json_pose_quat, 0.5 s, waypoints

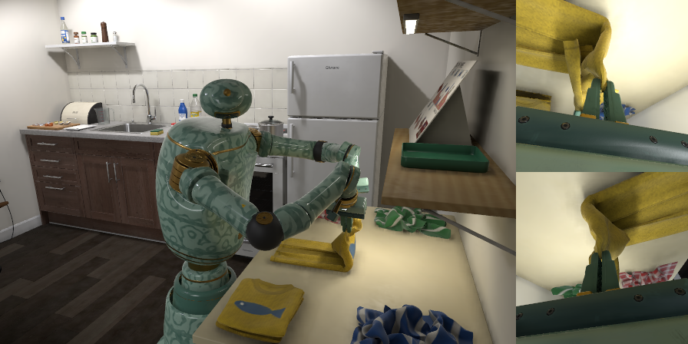R 537 -57 905, 3 43 -90, -100 8 1, 3. L 546 52 905, 16 -39 -91, 98 14 11, 7. Base. Camera 633 -1154 1392, -32 91 -27, 95 33 -2
{"right": {"position": [0.537, -0.057, 0.905], "rotation": [0.158, -0.662, 0.717, 0.151], "gripper": 0.003}, "left": {"position": [0.546, 0.052, 0.905], "rotation": [0.195, 0.649, 0.729, -0.095], "gripper": 0.007}, "base": [0.000, 0.000, 0.000]}

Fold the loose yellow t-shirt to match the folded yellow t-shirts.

{"right": {"position": [0.537, -0.058, 0.905], "gripper": 0.001}, "left": {"gripper": 0.008}, "base": [-0.054, 0.000, -0.001]}
